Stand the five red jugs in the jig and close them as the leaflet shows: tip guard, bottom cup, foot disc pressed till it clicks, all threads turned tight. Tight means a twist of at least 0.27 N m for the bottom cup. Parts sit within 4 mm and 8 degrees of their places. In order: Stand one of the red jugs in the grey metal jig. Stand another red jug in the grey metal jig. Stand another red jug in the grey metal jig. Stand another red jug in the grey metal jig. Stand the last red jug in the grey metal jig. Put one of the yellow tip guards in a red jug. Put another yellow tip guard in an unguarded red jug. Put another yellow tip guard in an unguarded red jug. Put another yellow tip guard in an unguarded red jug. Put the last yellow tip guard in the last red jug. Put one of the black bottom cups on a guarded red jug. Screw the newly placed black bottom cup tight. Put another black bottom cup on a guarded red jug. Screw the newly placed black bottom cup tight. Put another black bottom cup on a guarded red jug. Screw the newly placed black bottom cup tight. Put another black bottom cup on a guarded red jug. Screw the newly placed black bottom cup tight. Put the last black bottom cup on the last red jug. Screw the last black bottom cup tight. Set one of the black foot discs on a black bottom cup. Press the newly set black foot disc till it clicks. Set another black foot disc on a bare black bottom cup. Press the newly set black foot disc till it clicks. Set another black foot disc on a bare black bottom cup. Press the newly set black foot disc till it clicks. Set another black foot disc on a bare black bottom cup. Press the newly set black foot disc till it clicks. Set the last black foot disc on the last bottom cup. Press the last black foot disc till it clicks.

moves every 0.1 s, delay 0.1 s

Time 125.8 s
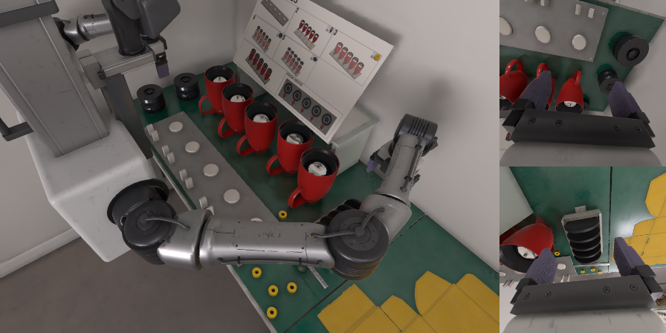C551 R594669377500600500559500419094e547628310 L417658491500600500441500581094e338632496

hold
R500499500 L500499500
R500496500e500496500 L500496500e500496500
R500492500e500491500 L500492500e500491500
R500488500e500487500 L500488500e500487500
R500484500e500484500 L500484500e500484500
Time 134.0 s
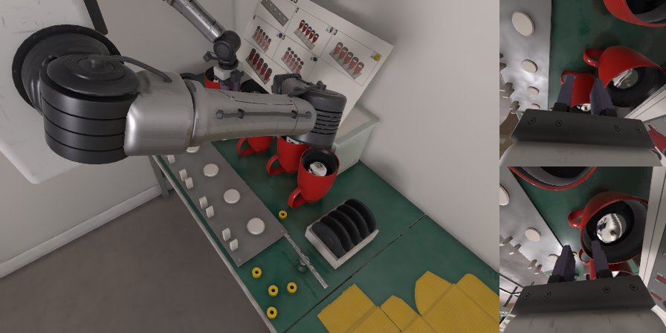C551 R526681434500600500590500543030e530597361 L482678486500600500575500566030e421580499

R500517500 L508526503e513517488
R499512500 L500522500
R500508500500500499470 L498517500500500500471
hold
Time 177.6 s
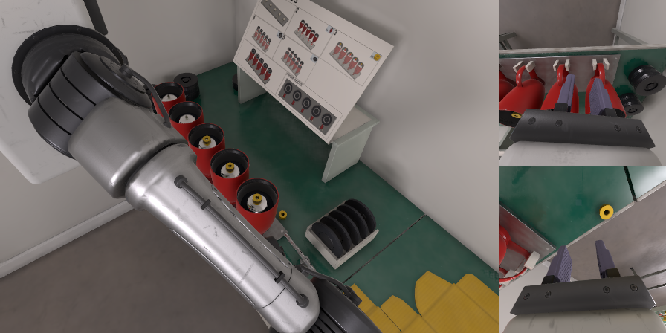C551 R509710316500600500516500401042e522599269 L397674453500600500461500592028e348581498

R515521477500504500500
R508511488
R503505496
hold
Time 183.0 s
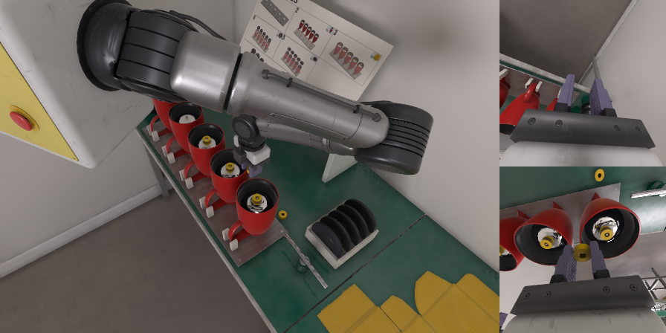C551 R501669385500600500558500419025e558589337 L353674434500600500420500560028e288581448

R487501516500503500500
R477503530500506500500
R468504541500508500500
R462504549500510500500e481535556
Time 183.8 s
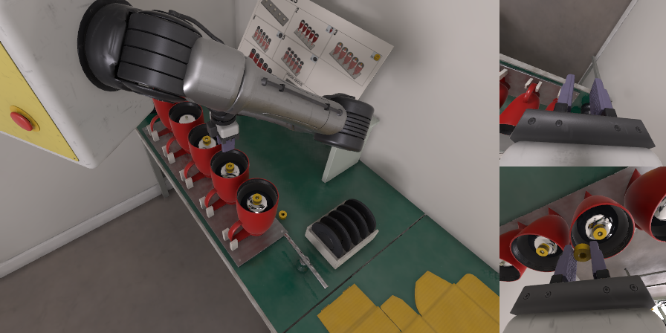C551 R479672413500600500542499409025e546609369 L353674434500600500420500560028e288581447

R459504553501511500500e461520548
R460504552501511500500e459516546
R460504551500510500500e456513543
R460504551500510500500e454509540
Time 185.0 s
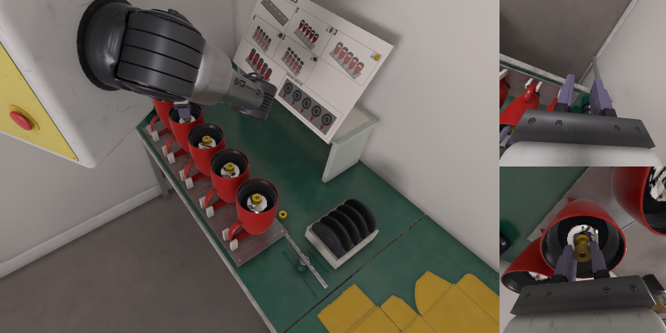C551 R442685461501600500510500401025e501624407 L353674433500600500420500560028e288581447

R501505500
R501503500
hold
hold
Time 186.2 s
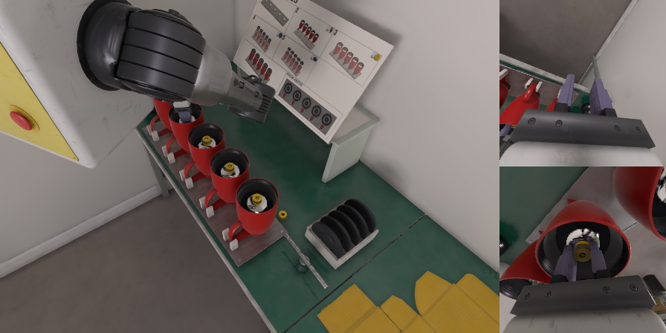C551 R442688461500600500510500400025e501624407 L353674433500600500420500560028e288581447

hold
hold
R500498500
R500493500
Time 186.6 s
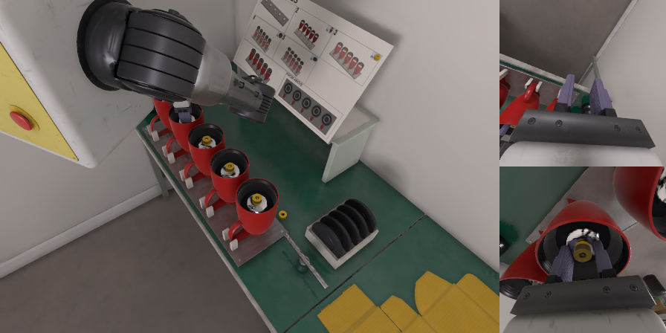C551 R442688461500600500510500400036e501624407 L353674433500600500420500560028e288581447

R503485499500497500500e510492503
R509477496500493501500
R519474491499485501506
R530478484499475502500
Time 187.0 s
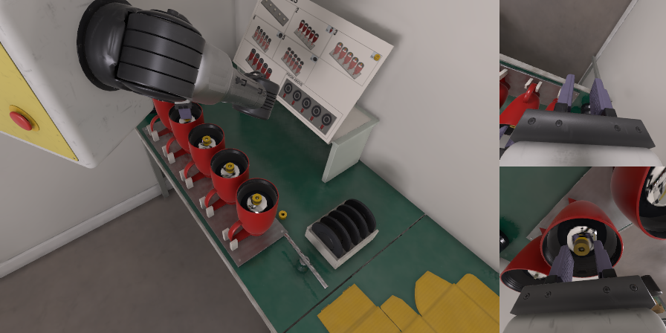C551 R444680460499600500517500402036e508620407 L352674434500600500420500560028e288581447

R542485478499465503500
R551492472499457503500e553475478
R556497469499452504500e553472473
R558500469499451504500e549472468
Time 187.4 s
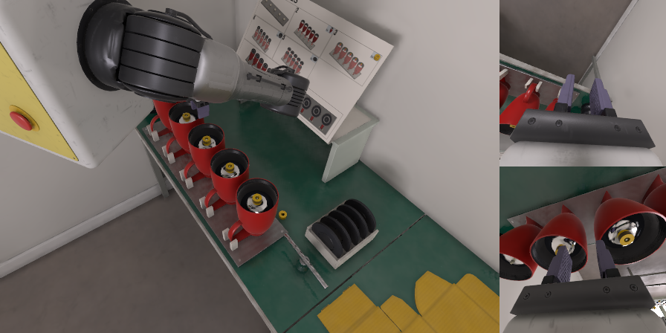C551 R463674450496600498566501425042e529611398 L353674433500600500420500560028e287581447

R558502468500451505500e544473464
R557503468501451506500e540473462
R557503468502451506500e535473461
R557502469502452506500e530473461
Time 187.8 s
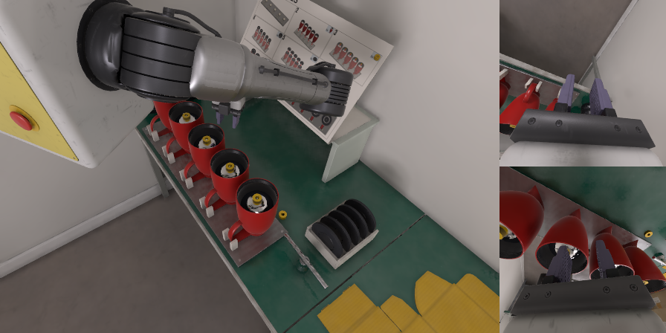C551 R485675438492600495597507479042e543602386 L353674433500600500420500560028e287581447

R555505468502452506500e525476462
R551510467503451506500e519481464
R543518465504451507500e513488467
R535526464505452508500e508493472
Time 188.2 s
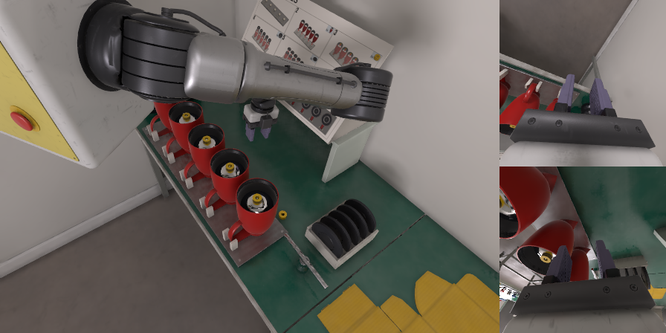C551 R510678422487599491582516555042e556591366 L353674433500600500420500560028e288581447

R527535462505452508500
R520542460506451508500
R515546459506452508500
R514548458507452509500
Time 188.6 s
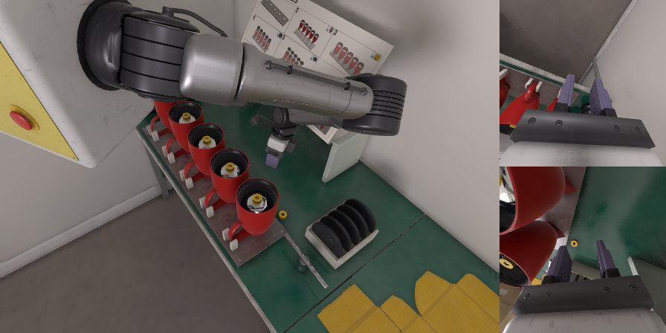C551 R521694406483598488524516596042e556593358 L353674434500600500420500560028e288581447

R514547459507453509500
R513545460508455509500e493517497
R511537468507463508500
R508526478505474505500
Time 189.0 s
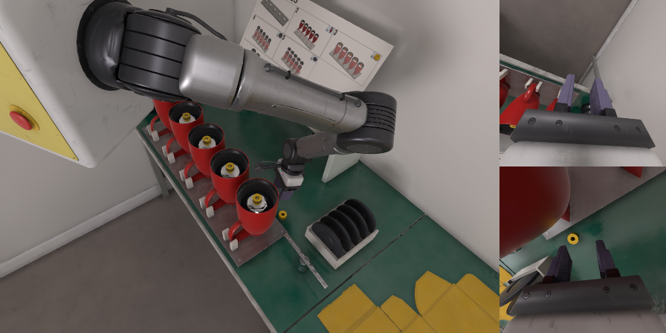C551 R526712391479597485465507593042e554599357 L353674433500600500420500560028e288581447

R504514488503485503500
R502505496501493501500
hold
R501500501
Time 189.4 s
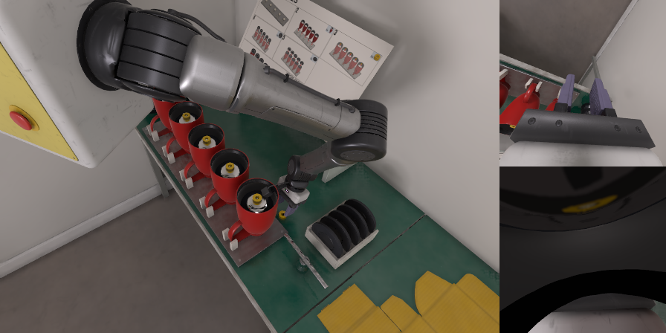C551 R528719384478596484441500581042e552602356 L353674433500600500420500560028e288581447

hold
R500504500
R500510500
R500517500
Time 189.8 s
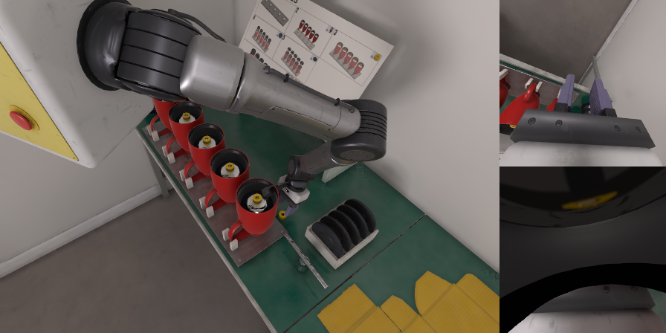C551 R529720384478596484441500581042e551604357 L353674433500600500420500560028e288581447

R500522500
R500521500
R500514500
R501507500500500500460
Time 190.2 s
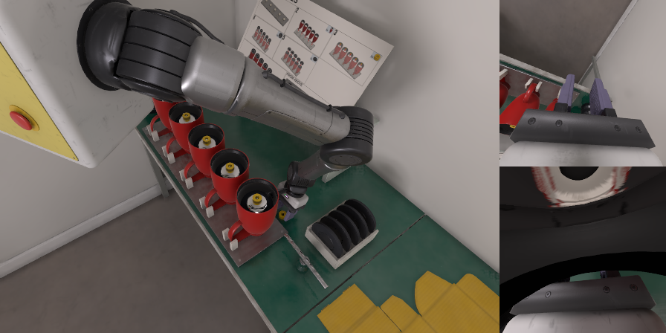C551 R529728384478596484441500581042e548609359 L352674433500600500420500560028e288581447

R501502500500500500460
R500500500500500500460
R500500500500500500460
hold
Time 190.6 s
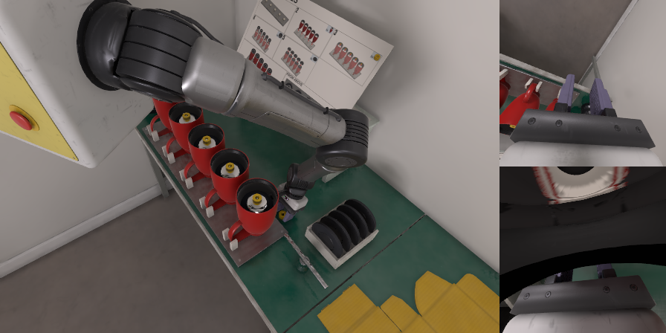C551 R529730384477596484441500581027e546611359 L353674433500600500420500560028e288581447

hold
R500496500
R499490502500501500500
R494479509500502500500e510484502
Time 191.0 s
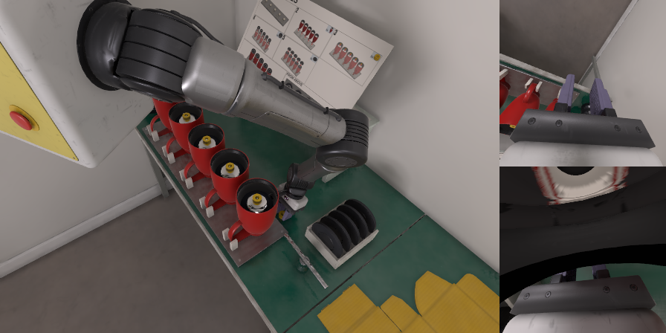C551 R529728385477596484442500581025e548609358 L352674433500600500420500560028e288581447

R486467521500504500500e513477505
R480458532501507499500e513475507
R477454537500508499500
R475453538500508500500
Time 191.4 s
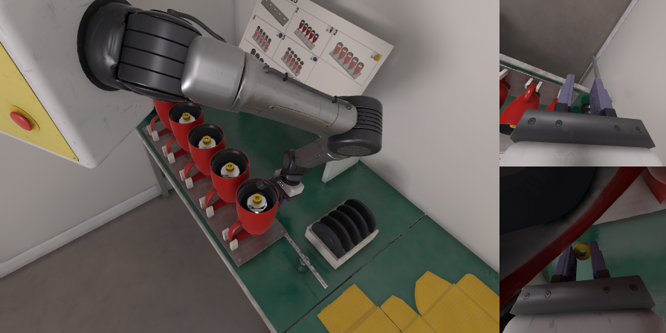C551 R522714394478596486448500585025e553599361 L353674434500600500420500560028e288581447

R474454539500508500500
R473454539500509500500
R473454540500509500500
R472455539500508500500
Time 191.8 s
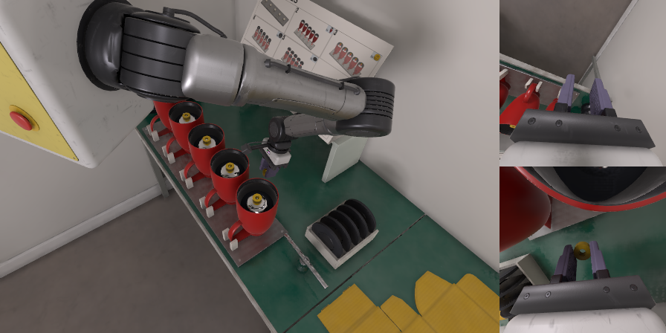C551 R513696408477597489458500591025e555594364 L353674433500600500420500560028e288581447

R470456539500508500500e499487525
R467460538500509500500e496490529
R463465539500509501500e491495533
R459474539500508501500e486500537
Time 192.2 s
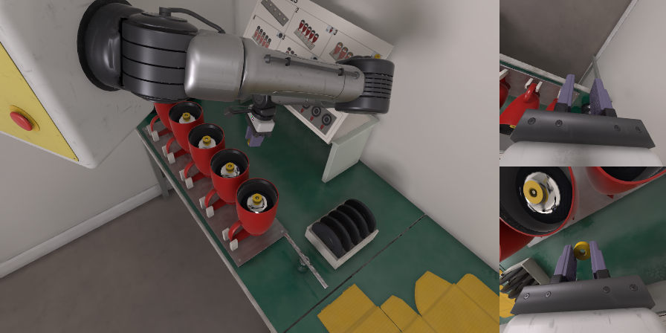C551 R498676427476597493471500596025e553589378 L353674433500600500420500560028e288581447

R455483539500508500500
R453491540500508500500
R450498540500508500500
R450503541500509500500
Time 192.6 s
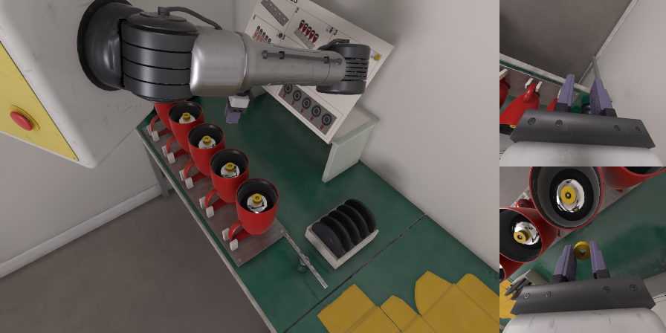C551 R479669444475597495483500598025e542593396 L353674433500600500420500560028e288581447

R449504541501509501500e461513542
R449504541501508501500
R450504542501508500500
R449504542501509500500
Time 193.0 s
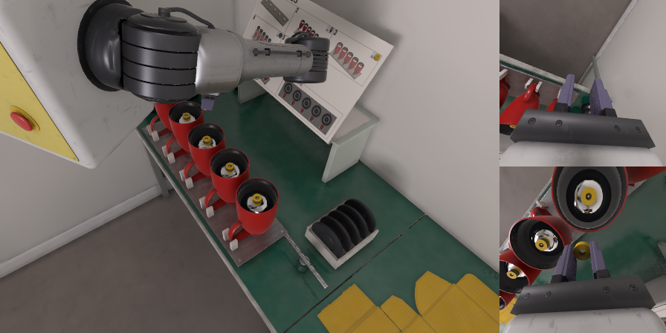C551 R457671461474596498495500600025e524598413 L353674433500600500420500560028e287581447

R449505541501509500500
R449505541500508501500e443507529
R450505541500508501500e440504526
R456507537501508500500
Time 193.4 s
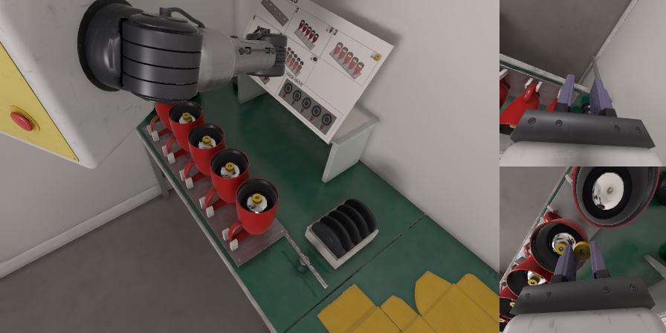C551 R438673476473596501506501600025e506602423 L353674433500600500420500560028e288581447

R463513530501506500500
R476519520501504500500
R489523510501502500500
R498523503
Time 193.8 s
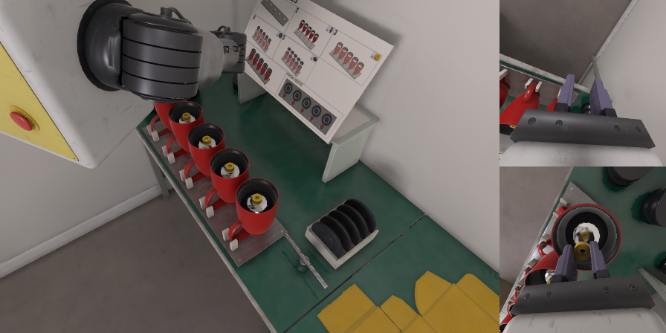C551 R421678489473596504515501599025e483605428 L352674434500600500420500560028e288581447

R502518501
R501512501
R501507500
hold
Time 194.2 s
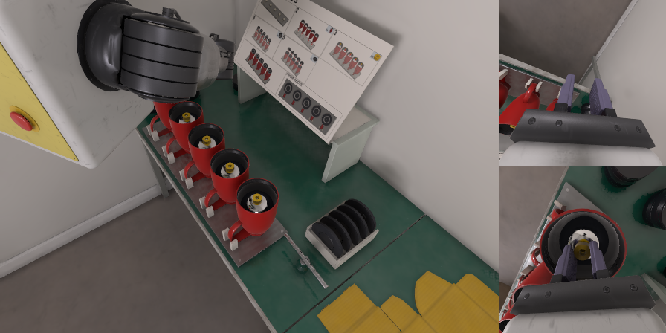C551 R421685490473596504516500599025e477608427 L353674433500600500420500560028e288581447

R501501500
hold
hold
hold
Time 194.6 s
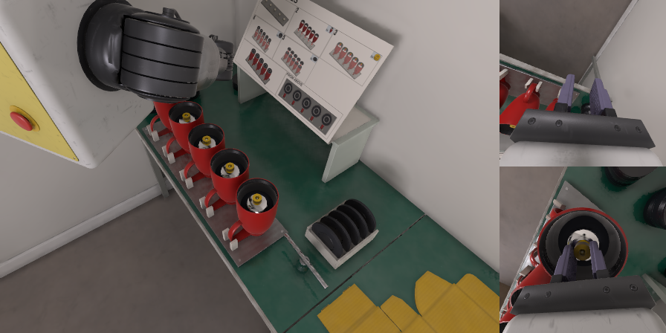C551 R421686490473596504516500599025e476609427 L353674433500600500420500560028e288581447

R500500500500500500511
hold
hold
hold
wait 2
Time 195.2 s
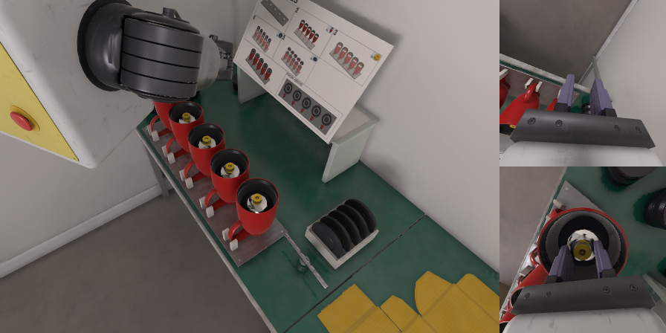C551 R421686490473596504516500599036e476609427 L353674433500600500420500560028e287581447

R500498500
R500493500
R500486500
R500479500
R500478500e513487505
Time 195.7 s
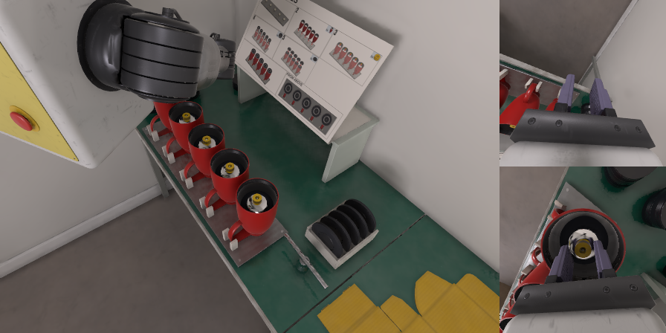C551 R421683490473596505516500599036e478607427 L353674433500600500420500560028e287581447

R500483500
R500490500
hold
hold
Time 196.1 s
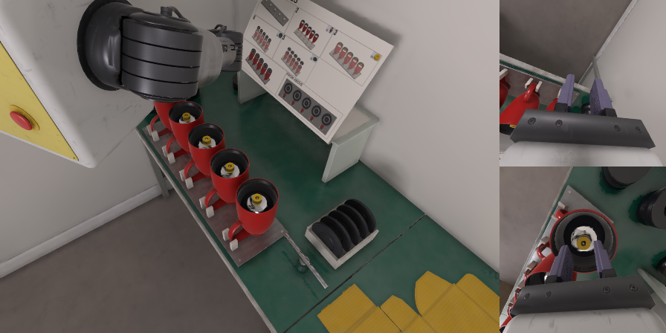C551 R421676490473596505516500599036e483603429 L353674434500600500420500560028e288581447

hold
B499499496
B498496486
B496492472
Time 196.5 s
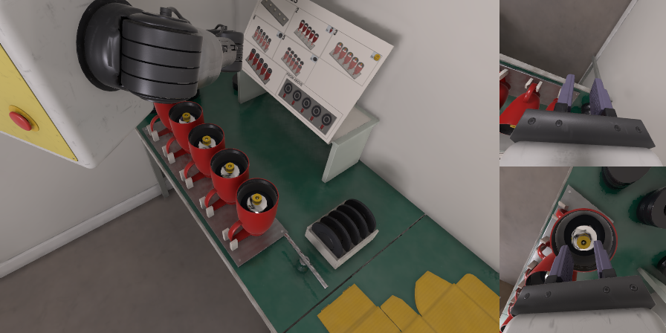C551 R422676490473596505517500599036e483603429 L353674434500600500420500560028e288581448

B493488457
B491484445
B490481435
B490479429
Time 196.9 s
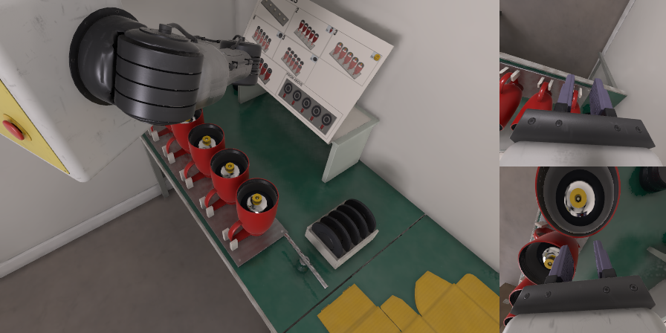C551 R447676480474596509532500595036e497603410 L370674436500600500431500572028e308581461

B491477426
B493477427
B494478430
B496480437
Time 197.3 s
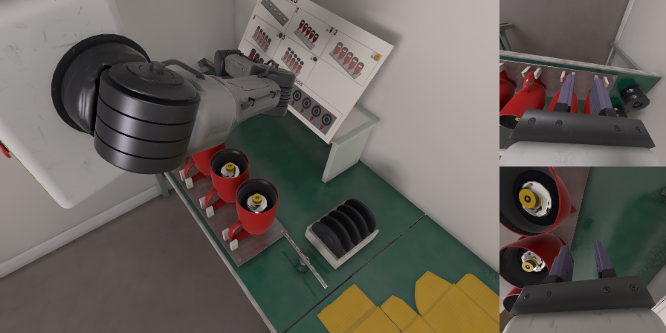C551 R480676462477596514552500585036e513603382 L395674436500600500448500586028e340581473

B498483447
B499487459
B499491473
B500496488
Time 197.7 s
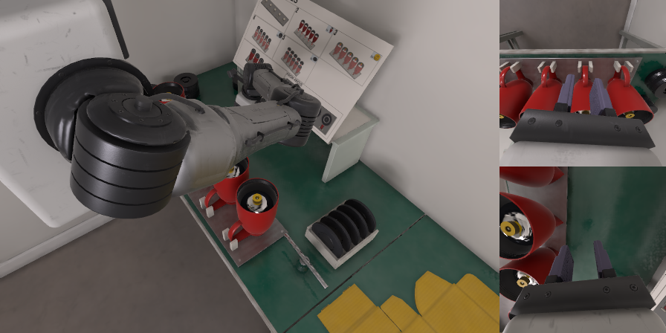C551 R496676450478596517562500579036e520603368 L409674434500600500459500591028e357581477

hold
hold
hold
hold
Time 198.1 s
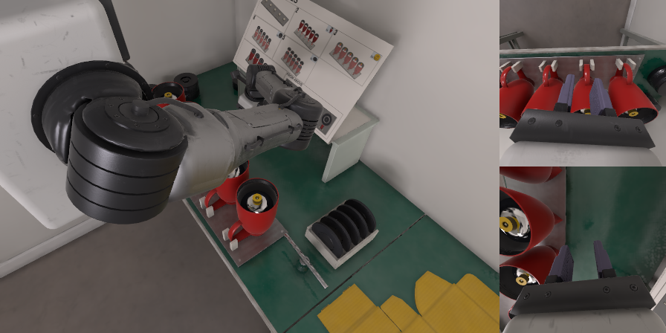C551 R497676449478596517563500578036e521603365 L410674434500600500460500592028e361581478

hold
hold
hold
R500501500 L500501500
R500505500e500505500 L500505500e500505500
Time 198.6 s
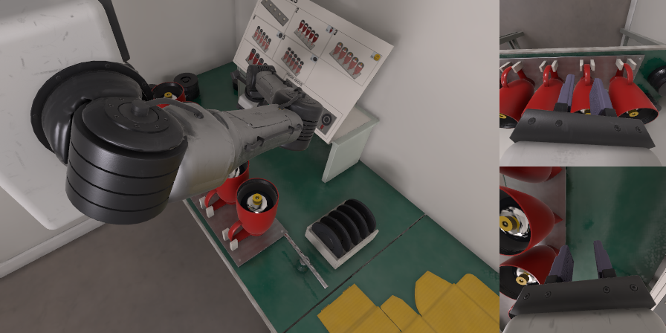C551 R498676449479596517563500578036e521603365 L410675434500600500460500592028e361581478

R500510500e500510500 L500510500e500510500
R500516499e501516500 L500515499e500516500
R500520500e500520500 L500520500e500520500
R500525500e498524500 L500525500e501524500
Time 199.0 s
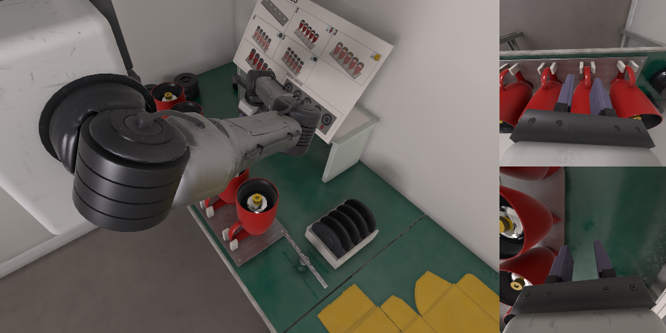C551 R498682449479596517563500578036e521610365 L410681433500600500460500592028e361587478

R500527500e497524501 L500527500e502525500
R500524500e498523500 L500524500e501523500
R500520500e500521500 L500521500e500521500
R500520500e500521500 L500520500e500520500
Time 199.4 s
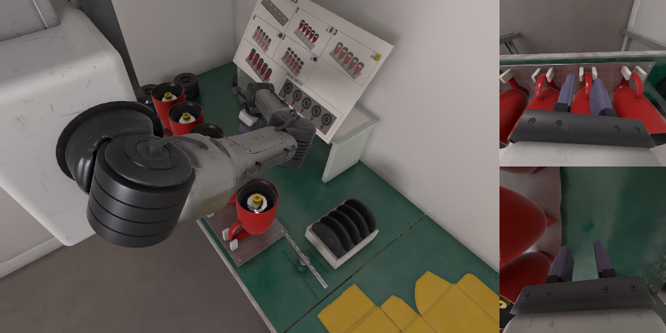C551 R498692449478596517563500578036e520617365 L410690433500600500460500592028e362595478

R500520500e500520500 L500520500e500520500
R500519500e501519500 L500519500e499519500
R500520500e501520500 L500520500e500520500
R500521500e500521500 L500521500e500521500
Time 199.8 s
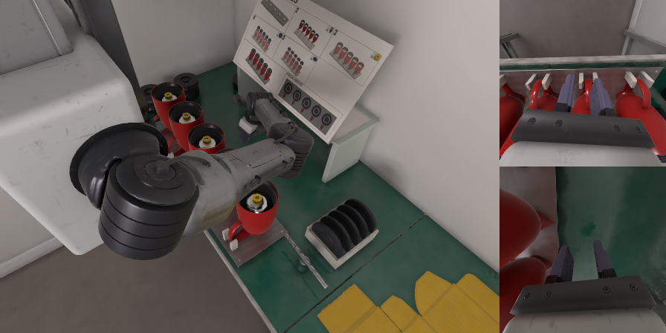C551 R498700449479596517563500578036e520626365 L410699434500600500460500592028e361604478

R500521500e500521500 L500520500e500520500
R500520500e500520500 L500520500e499520500
R500520500e500520500 L500520500e500520500
R500520500e500520500 L500520500e500520500
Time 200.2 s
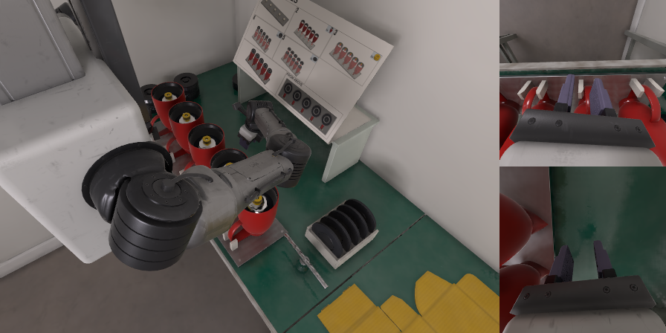C551 R498710449479596517563500578036e520637365 L410709433500600500460500592028e362615478

R500519500e501520500 L500519500e500520500
R500521500e500521500 L500521500e500521500
R500520500e500520500 L500520500e500521500
R500520500e500520500 L500520500e500520500
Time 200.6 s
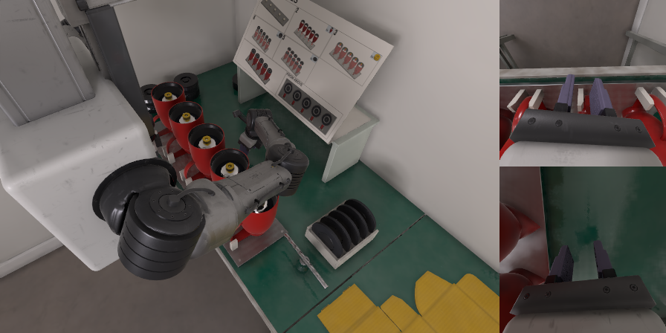C551 R498718449479596517563500578036e520644365 L410717434500600500460500592028e361621478

R500518500e501519500 L500519500e499519500
R500516500e503518500 L500516500e498517500
R500510500e503513500 L500510500e497512500
R500505500 L500504500
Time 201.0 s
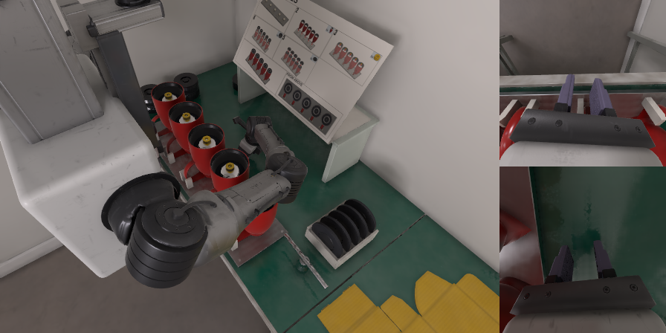C551 R497725449479596517563500578036e520652365 L410724433500600500460500592028e361629478

hold
hold
R500501500
hold
R501500499
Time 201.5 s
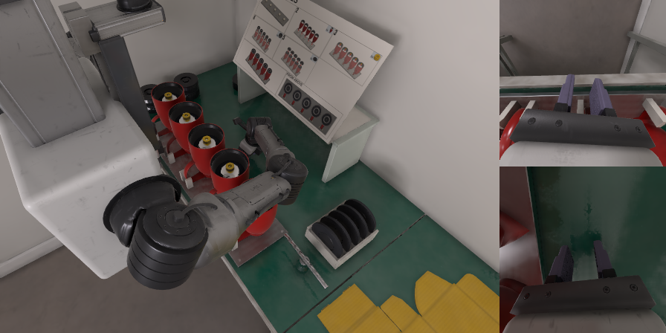C551 R498726449479596517563500578036e521653365 L410724433500600500460500592028e361631478

R504497495 L498499503
R508493489499501500500 L495496506499499501500
R515487478498502499500 L490490512498498501500
R523481467498503499500 L485485519498497501500
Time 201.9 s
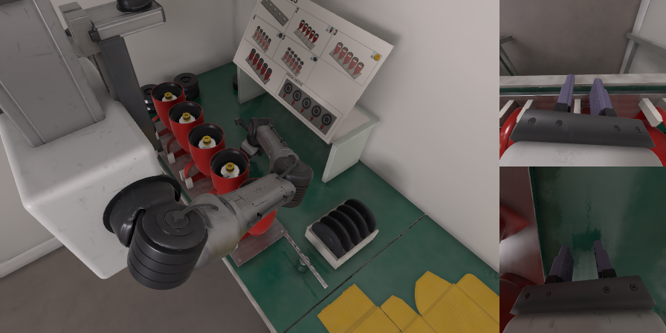C551 R501723444479596516564500577036e527652361 L408722436499600499459501591028e357627477

R528477460498504499500 L480481525498496502500
R530476457497504499500e540482462 L478478528497495503500
R530475457497504499500e536480462 L476476531497494503500
R530475457497504498500e532480460 L475475532497494503500
